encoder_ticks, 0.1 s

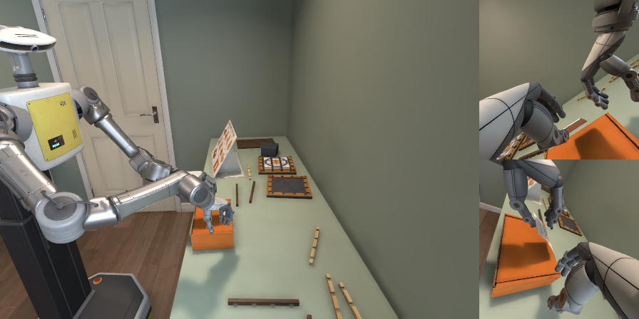R joints 49 35 -50 82 67 -55 -13, 724 -119 918, 0 0 -100, 54 84 0, 48, tips 13 18 134, 25 83 135, 7 83 135, -12 84 131. L joints 32 10 -54 92 -32 -78 75, 676 5 967, 49 8 -87, -86 -13 -50, 22, tips 15 -29 134, 25 -67 135, 6 -68 135, -11 -68 131. Torso joints 835. Base. Camera 875 -924 1524, -7 92 -39, 100 6 -2
2608,2448,1475,2984,2811,1420,1901,48,13,18,134,25,83,135,7,83,135,-12,84,131,2408,2162,1432,3090,1680,1158,2896,22,15,-29,134,25,-67,135,6,-68,135,-11,-68,131,835,0,0,2048

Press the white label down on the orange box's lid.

2608,2448,1475,2984,2811,1419,1902,49,13,19,134,25,83,135,7,83,135,-12,83,131,2394,2175,1427,3090,1677,1183,2903,22,15,-30,134,25,-68,135,6,-68,135,-11,-68,131,835,0,0,2048
